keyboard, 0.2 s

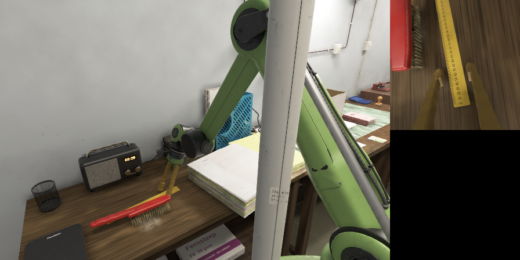R -160 614 785, -36 90 -26, -58 0 81, 47. Camera 632, -2 40 92, 100 5 0

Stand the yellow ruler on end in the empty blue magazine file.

> x20
